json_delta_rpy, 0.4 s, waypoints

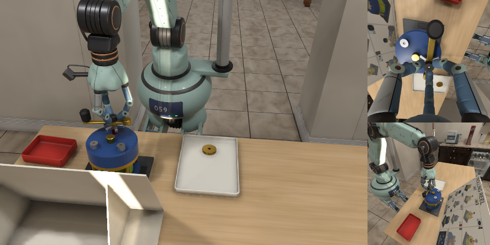R 531 3 185, 0 -1 -100, -96 28 0, 18, tips 0 -17 146, 15 9 146, -14 10 146. Base. Camera 1197 334 661, -80 -18 -57, -22 98 0

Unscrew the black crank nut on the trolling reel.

{"arm": {"position": {"x": 0.0, "y": -0.3, "z": 4.8}, "rotation": {"roll": 0.0, "pitch": -0.1, "yaw": -41.0}, "grip": 0.16, "thumb": {"thumb_x": 0.0, "thumb_y": -2.8, "thumb_z": 0.1}, "index": {"index_x": 1.9, "index_y": 1.6, "index_z": -0.2}, "middle": {"middle_x": -2.9, "middle_y": 0.4, "middle_z": -0.1}}}
